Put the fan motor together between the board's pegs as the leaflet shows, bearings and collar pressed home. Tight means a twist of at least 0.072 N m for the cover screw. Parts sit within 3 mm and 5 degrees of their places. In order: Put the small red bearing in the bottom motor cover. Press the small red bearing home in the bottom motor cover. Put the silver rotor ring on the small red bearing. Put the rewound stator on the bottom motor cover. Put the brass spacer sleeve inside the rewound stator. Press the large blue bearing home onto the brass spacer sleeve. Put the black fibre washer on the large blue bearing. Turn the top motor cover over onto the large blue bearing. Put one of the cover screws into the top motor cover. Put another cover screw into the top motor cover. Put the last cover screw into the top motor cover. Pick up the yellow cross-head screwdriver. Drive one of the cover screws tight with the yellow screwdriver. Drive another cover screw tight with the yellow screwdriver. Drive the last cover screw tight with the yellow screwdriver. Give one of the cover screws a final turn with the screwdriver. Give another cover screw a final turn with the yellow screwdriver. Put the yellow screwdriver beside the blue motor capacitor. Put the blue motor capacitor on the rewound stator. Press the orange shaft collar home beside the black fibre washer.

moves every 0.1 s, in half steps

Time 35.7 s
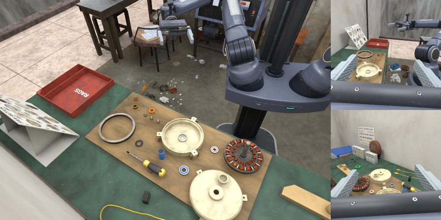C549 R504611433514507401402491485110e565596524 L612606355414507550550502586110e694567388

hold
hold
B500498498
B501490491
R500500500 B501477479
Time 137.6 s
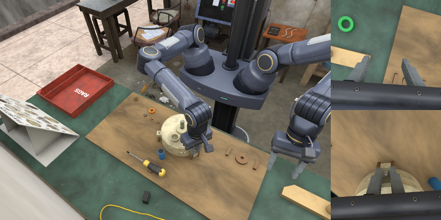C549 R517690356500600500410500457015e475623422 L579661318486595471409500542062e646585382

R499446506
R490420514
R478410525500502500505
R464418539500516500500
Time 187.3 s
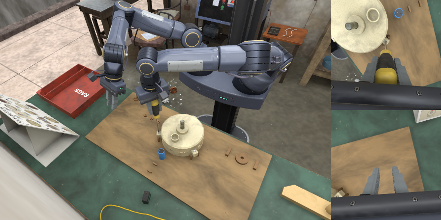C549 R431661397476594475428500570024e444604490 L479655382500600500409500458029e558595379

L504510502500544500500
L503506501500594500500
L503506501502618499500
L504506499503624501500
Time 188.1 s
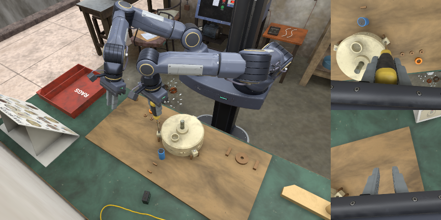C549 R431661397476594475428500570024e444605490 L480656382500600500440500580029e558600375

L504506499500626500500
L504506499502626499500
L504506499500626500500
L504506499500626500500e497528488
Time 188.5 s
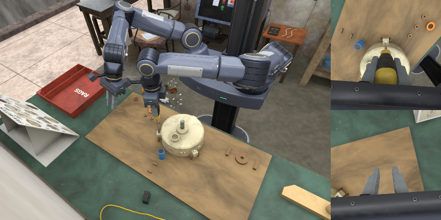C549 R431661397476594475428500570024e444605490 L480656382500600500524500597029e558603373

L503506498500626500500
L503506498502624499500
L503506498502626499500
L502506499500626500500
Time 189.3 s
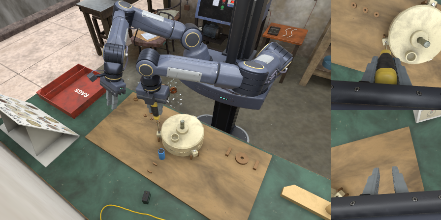C549 R431661397476594475428500570024e444605490 L480656382500600500595500468029e556609371

L503506501500626500500
L503506501500618500500
L503506501500578500500
L503506501500530500500
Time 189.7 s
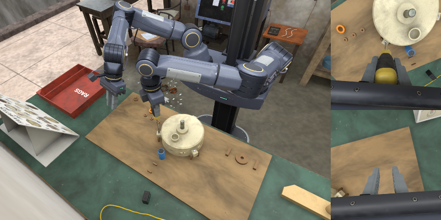C549 R431661397476594475428500570024e444605490 L479656382500600500537500407029e556611371

hold
hold
L502494499
L503484501500494500500
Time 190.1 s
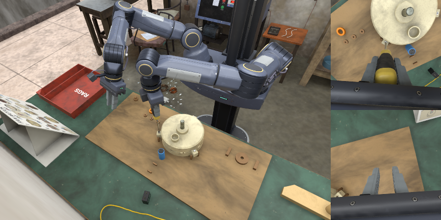C549 R431661397476594475428500570024e444605490 L479656382500600500535500406029e556611371

L504468499500456500500e497490507
L506460501500414500500
L509458503500394500500
L513458505500390500500
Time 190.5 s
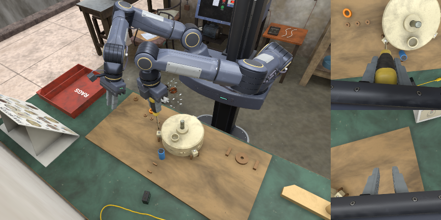C549 R431661397476594475428500570024e444604490 L480650382501600500569500428029e556607373

L520456508500388500500
L527460511500386500500
L542474520498388501500
L558488528498386501500
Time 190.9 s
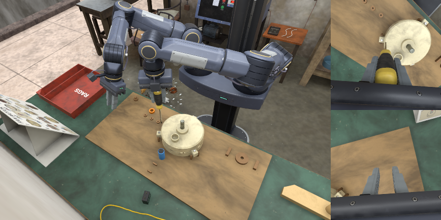C549 R431661397476594475428500570024e444604490 L485642384500600500600500509029e560600373

L569496533501386502500e557472478
L567496531503388501500
L567496531502388499500
L566498533500388500500
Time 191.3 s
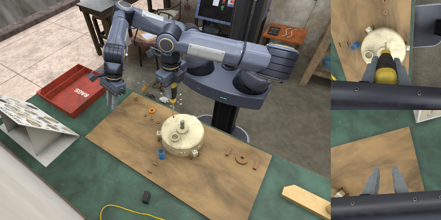C549 R431661397476594475428500570024e444604490 L498641391500600500562500579029e573593370

L566498533500386500500
L567498531500386500500
L562502530502386499500e556456518
L554506526500388500500e549460522
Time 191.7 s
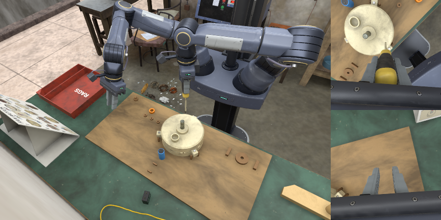C549 R431661397476594475428500570024e444604490 L510641397500600500496500600029e586583373

L547510523500386500500
L541514521500386500500
L526522514500386500500
L513528505500388500500
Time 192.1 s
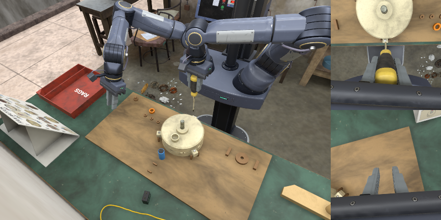C549 R432661397476594475428500570024e444605490 L519645401500600500418500557029e593574380

L506530501500388500500
L504530502500386500500e495486518
L504524502500386500500e494488516
L503520501500396500500
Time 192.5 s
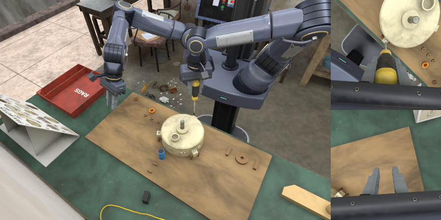C549 R431661397476594475428500570024e444604490 L520651402500600500402500480029e593571384

L502510499500434500500
L503502501500474500500
hold
hold
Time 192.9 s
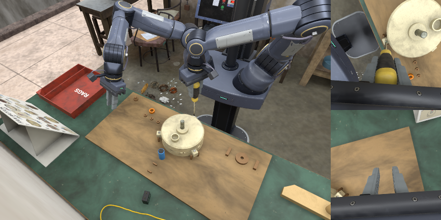C549 R431661397476594475428500570024e444605490 L520653402500600500413501451029e592569386

L503502501
L502508499
L502512499
L503512501500508500500
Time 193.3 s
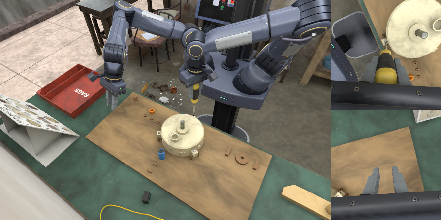C549 R431661397476594475428500570024e444605490 L519655401500600500412501452029e592570386

L504508502500548500500
L504506502498590501500
L503506501501612502500
L503506501501620502500
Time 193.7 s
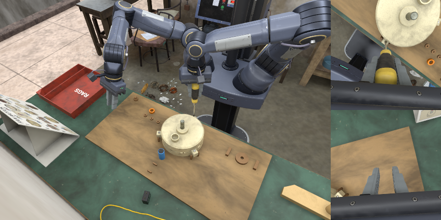C549 R432661397476594475428500570024e444605490 L520655402500600500401500512029e592573382

L503506501500618500500e497534461
L504506502500620500500
L504506499501620502500
L504506499501620502500
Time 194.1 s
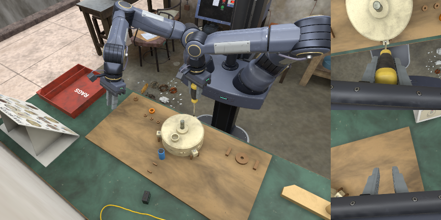C549 R431661397476594475428500570024e444605490 L520655402500600500443500582029e591579375

L504506499501620502500
L503504501500620500500e492544464
L503504498500618500500
L503504498500618500500
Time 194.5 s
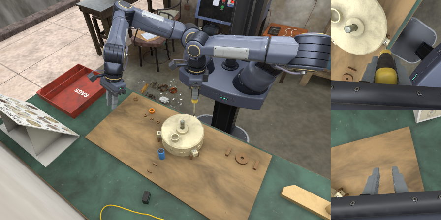C549 R431661397476594475428500570024e444605490 L520655402500600500525500597029e590587369

L503504498501618502500
L502504499500620500500e489548469
L502504499500620500500
L502504499500618500500
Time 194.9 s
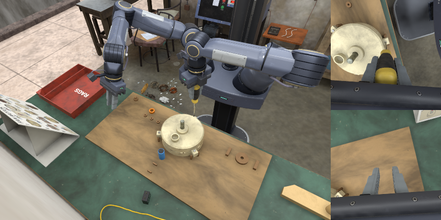C549 R431661397476594475428500570024e444604490 L520655401500600500589500546029e588595363

L502504499501618502500e489548476
L502504499500620500500
L502504499500618500500
L502504499500618500500e484546484
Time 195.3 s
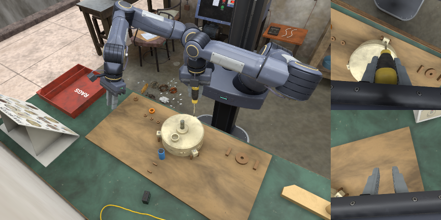C549 R431661397476594475428500570024e444604490 L520655401500600500593500464029e585603359

L502504499500618500500e490530490
L500504500500618500500e494518495
L501504502500618500500e502500499
L501504502500610500500
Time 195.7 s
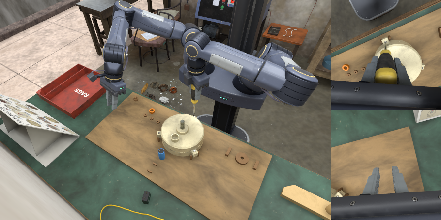C549 R432661397476594475428500570024e444605490 L519655401500600500535500406029e584607358

L503504501500572500500
hold
L503504501500506500500
hold
hold
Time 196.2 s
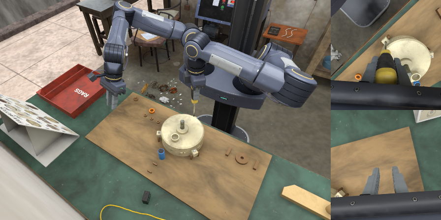C549 R432661397476594475428500570024e444605490 L519655401500600500514500401029e583608358

L503496501
L503490501500492500500
L503490501498452501500
L503494501498406501500
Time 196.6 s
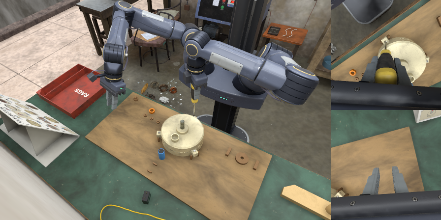C549 R431661397476594475428500570024e444605490 L519654401500600500536500407029e584606359

L506496501500384500500
L503496501501378502500
L503498501501376502500
L504498502500376500500e515458521
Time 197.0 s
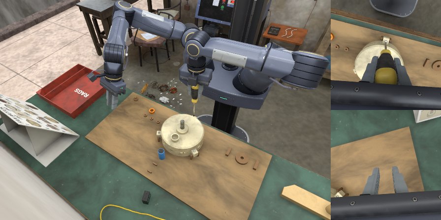C549 R431661397476594475428500570024e444604490 L520654401500600500595500468029e588596363

L506498501500376500500
L504498502500376500500
L504498502500378500500
L501498502500376500500e508462526
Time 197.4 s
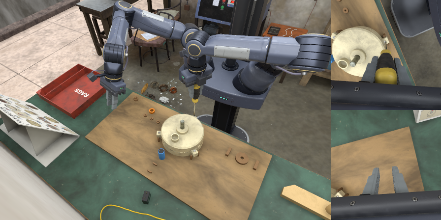C549 R431661397476594475428500570024e444605490 L520654401500600500584499554029e590587368

L501498502498378501500
L503498501498380501500
L504498502500378500500
L502498503500376500500
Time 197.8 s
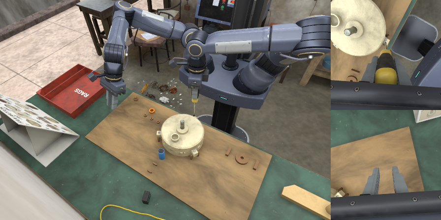C549 R431661397476594475428500570024e444604490 L520654401500600500513500599029e592579375

L501498502500378500500
L501498502498378501500e500474529
L501498502498378501500
L501498502500378500500
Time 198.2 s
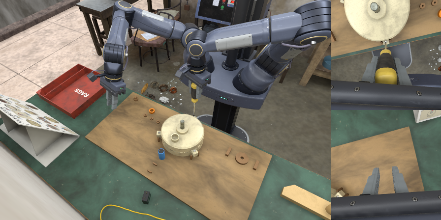C549 R431661397476594475428500570024e444604490 L520654402500600500432500573029e592573382

L501498502500378500500
L502498499500376500500
L502498499500380500500
L502498499500384500500
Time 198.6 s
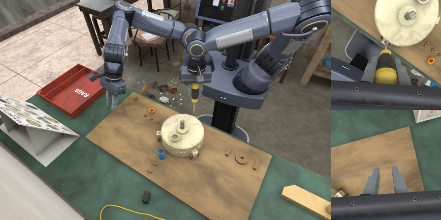C549 R431661397476594475428500570024e444604490 L519654401500600500400500494029e592568388

L503504501500426500500
L503510501500478500500
L503510501500544500500
L504506502500594500500
